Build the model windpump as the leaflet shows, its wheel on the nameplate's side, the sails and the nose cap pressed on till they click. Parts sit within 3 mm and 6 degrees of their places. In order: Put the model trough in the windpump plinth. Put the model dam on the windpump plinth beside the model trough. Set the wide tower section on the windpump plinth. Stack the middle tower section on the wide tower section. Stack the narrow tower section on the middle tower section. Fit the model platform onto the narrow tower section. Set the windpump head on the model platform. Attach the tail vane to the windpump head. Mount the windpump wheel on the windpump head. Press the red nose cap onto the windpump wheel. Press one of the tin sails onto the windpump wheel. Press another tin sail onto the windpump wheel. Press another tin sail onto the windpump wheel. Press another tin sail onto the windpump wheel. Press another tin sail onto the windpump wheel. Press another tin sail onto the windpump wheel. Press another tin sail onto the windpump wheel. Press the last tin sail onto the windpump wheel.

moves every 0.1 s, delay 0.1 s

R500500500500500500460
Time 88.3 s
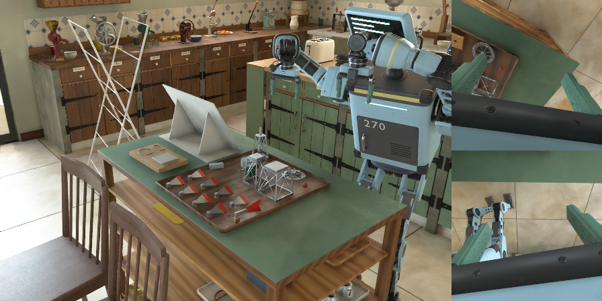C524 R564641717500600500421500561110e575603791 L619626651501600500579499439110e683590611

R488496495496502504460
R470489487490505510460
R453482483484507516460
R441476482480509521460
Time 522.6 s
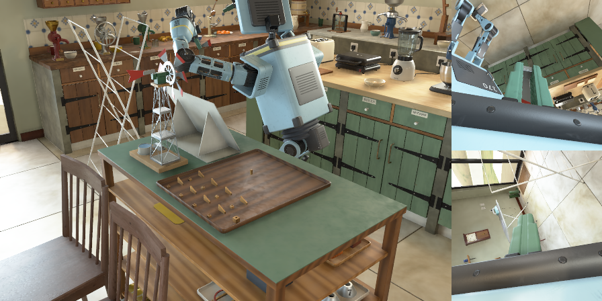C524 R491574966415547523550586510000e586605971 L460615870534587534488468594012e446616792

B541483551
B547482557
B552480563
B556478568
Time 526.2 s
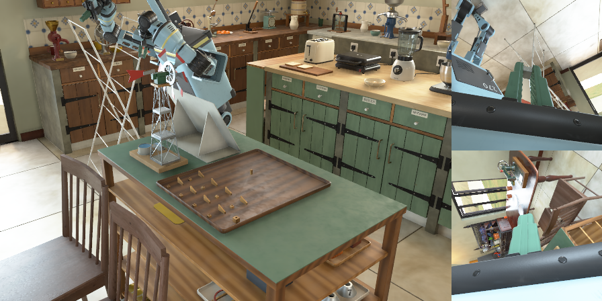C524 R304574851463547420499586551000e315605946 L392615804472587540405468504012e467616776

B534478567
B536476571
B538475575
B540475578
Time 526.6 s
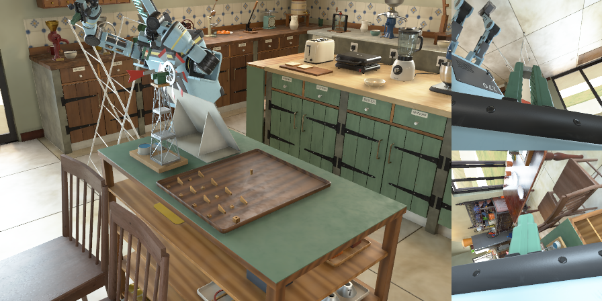C524 R302574821480547414488586549000e293605916 L398615793464587533407468484012e477616782

B541474580
B542473582
B543473584
B544473586
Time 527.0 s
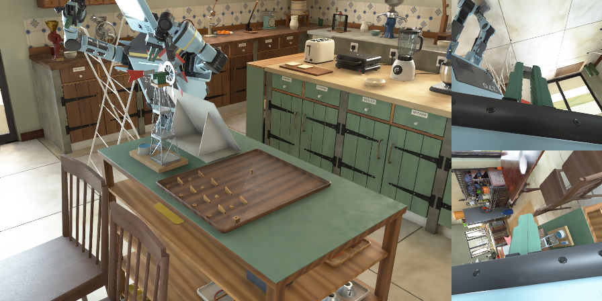C524 R308574786502547412477586545000e277605876 L408615782457587523413468462012e488616791

B544472586
B544472586
B544472586
B544473585
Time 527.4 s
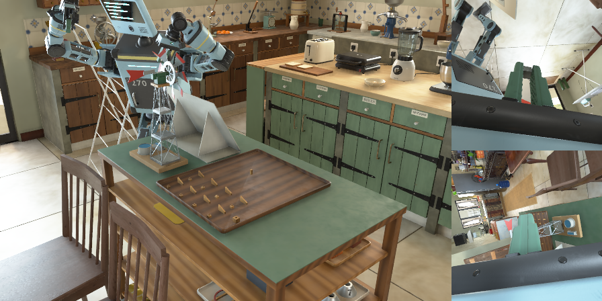C524 R323574751524547415466586538000e270605830 L421615774453587512426468441012e496616803

B544473584
B542473582
B541474581
B540475579
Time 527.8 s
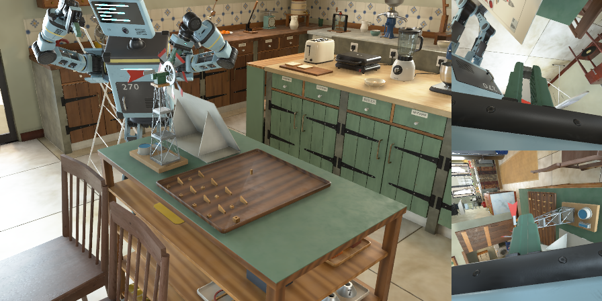C524 R346574723545547424458586528000e275605787 L436615769451587500443468425012e501616815

B538475575
B536476571
B535477568
B533479564
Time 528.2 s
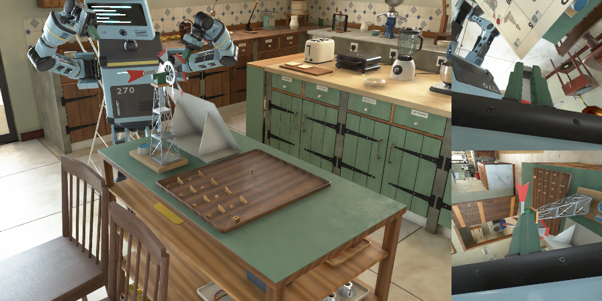C524 R372574704560547435453586518000e288605750 L449615768453587489460468414012e502616827

B530480560
B527482555
B525483550
B522485544
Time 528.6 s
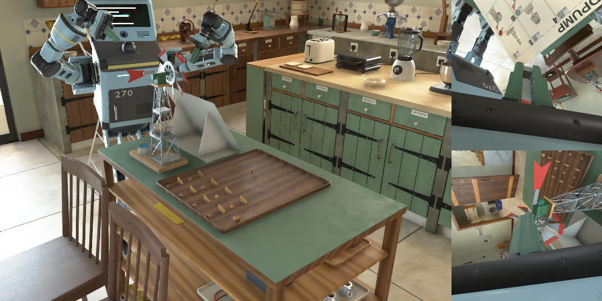C524 R391574694569547445450586511000e300605730 L458615769455587482474468409012e502616835

B519486539
B517488533
B514490527
B510493521
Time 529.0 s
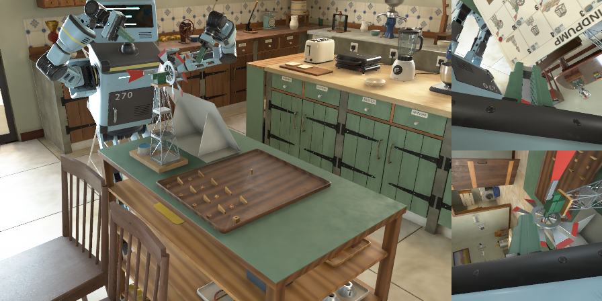C524 R408574688575547454450586505000e315605711 L465615770457587477485468406012e501616842

B507495515
B504497508
hold
hold
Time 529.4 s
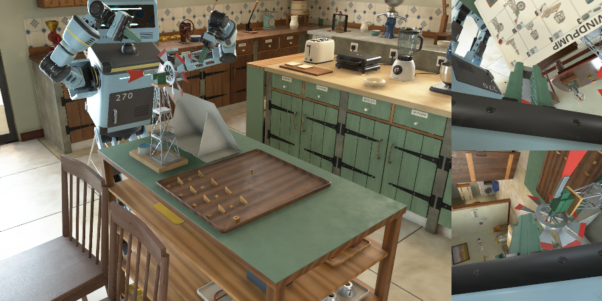C524 R412574687577547456449586503000e318605707 L467615771458587476488468406012e500616844

hold
hold
hold
R505504500506505503500 L494486490499499504500
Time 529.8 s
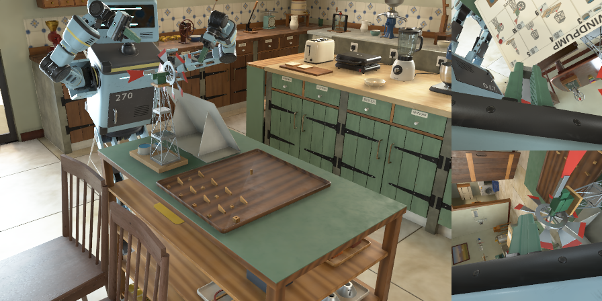C524 R412574687577547456449586503000e318605707 L467615771458587476488468406012e500616844

R511509501513511506500 L487473477498498510500
R519513502517516509500 L480472461496496517500
R525518502519520511500 L476480449495494523500
R529520503519523511500 L476487441496492528500
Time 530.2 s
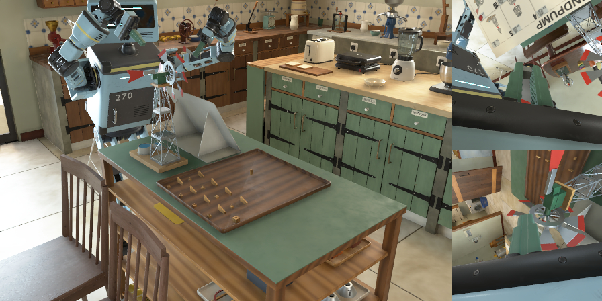C524 R419579688560566455443575535000e332597712 L459604756441575469501462407012e497613832

R528520502517523511500 L478491438497490531500
R524519501512518509500 L482494438498488532500
R518516501508513506500 L488494439499487533500
R509510500504507503500 L493494440500486533500
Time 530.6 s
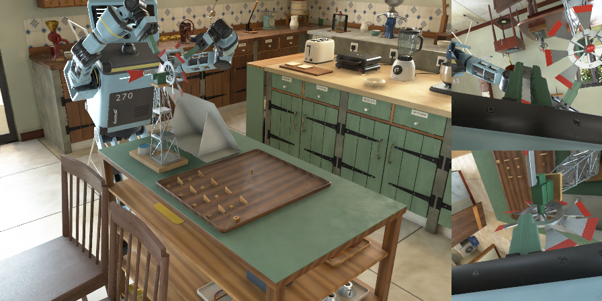C524 R430588688537582457448557563000e351592723 L451601730420541456532468411012e494622818

L497494440502485533500
L498495439503486531500
L495497440504487528500
L491500450503490520500
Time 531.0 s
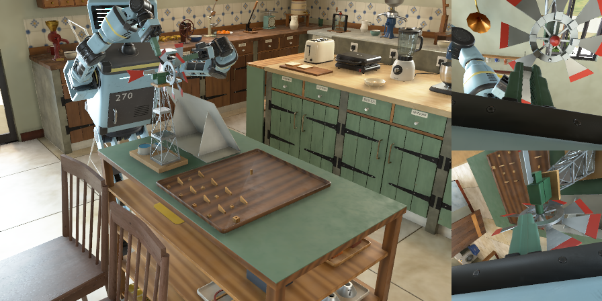C524 R431588688536583457449556565000e353592724 L449599704419507441558493419012e487630805

L488500464502494512500
L491500482501497506500
hold
L501501500
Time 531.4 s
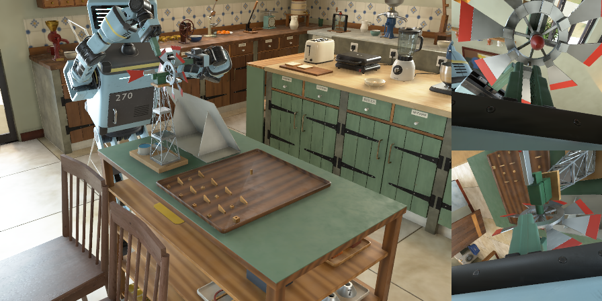C524 R431588688536583457449556565000e353592724 L445599695422499437563501422012e482632800

R501500500
R501502499
R507510497 L498499497
R513518495500501500500 L497499494500501500500
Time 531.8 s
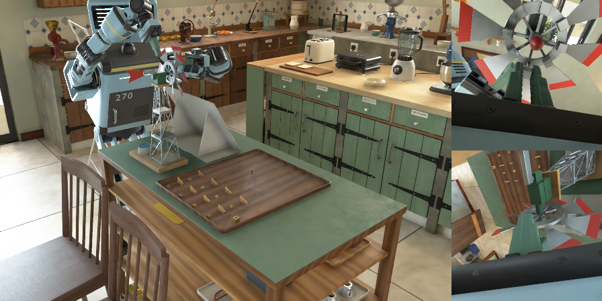C524 R431589688536583457449556565000e353592724 L446599695423499437563501423012e482632800

R516522494 L497499493500502499500
R514520494499501499500 L497500493
R508511497 L496499494
R502503499500500500500 L495500495
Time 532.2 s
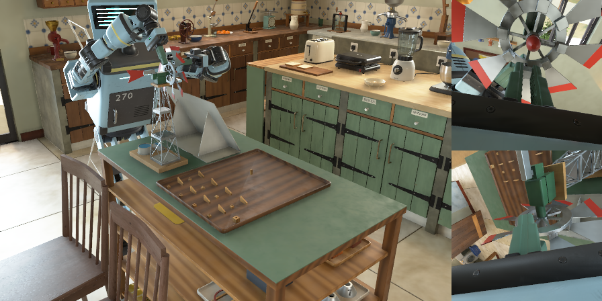C524 R437598686536582456450557565000e356597722 L444599691421500438562501421012e479630796

hold
hold
L501500500
hold
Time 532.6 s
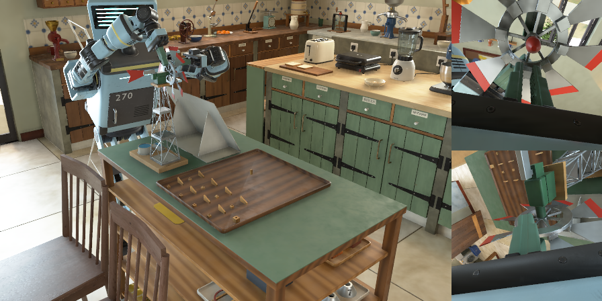C524 R437598686536582456450557565000e356597723 L443599691421500438562501421012e478630795

hold
L498499500500501500500
R501500501 L497499500
L496499498
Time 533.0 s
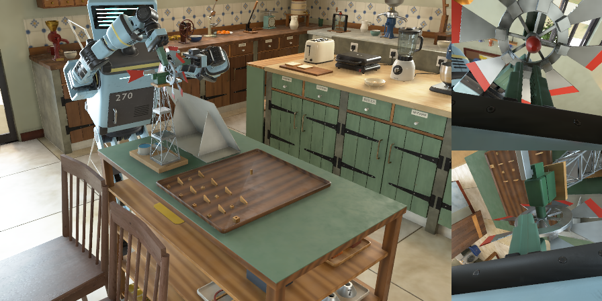C524 R437598686536582456450557565000e356596723 L442599691421500439561501421012e477629795

L496500496
R501500501 L496500496
L496500497
hold
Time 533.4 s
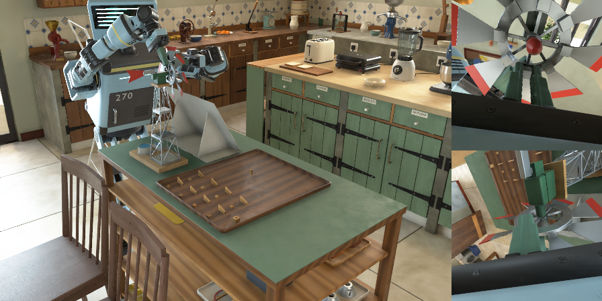C524 R438598686536582456450557565000e356596723 L441599689421500439561501421012e476629794

hold
L500500500
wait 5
L500500501
hold
